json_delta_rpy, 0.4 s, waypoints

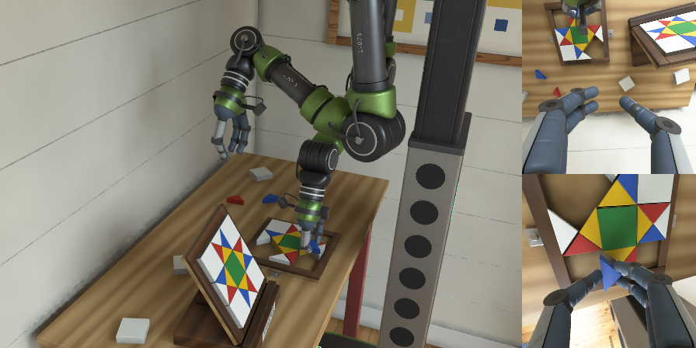R 134 148 56, -1 -26 -97, -1 -97 26, 15, tips 0 -16 145, 12 15 147, -12 16 147. L 324 220 304, 1 0 -100, 18 98 0, 29, tips 0 23 145, 12 -23 147, -12 -22 147. Base. Camera -176 1320 846, 32 -84 -45, -93 -37 3

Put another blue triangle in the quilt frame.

{"right": {"position": {"x": -0.1, "y": 2.6, "z": -3.3}, "rotation": {"roll": 0.1, "pitch": 0.0, "yaw": 0.5}, "grip": 0.00, "thumb": {"thumb_x": 0.0, "thumb_y": 4.9, "thumb_z": -2.0}, "index": {"index_x": 0.0, "index_y": -4.3, "index_z": -2.3}, "middle": {"middle_x": 0.0, "middle_y": -4.0, "middle_z": -1.0}}, "left": {"position": {"x": 0.0, "y": 0.1, "z": 0.0}, "thumb": {"thumb_x": 0.0, "thumb_y": -0.8, "thumb_z": 0.0}, "index": {"index_x": 0.0, "index_y": 0.4, "index_z": 0.0}, "middle": {"middle_x": 0.0, "middle_y": -0.5, "middle_z": -0.1}}, "base": {"forward": -0.5, "left": 0.1, "turn_left": 0.0}}
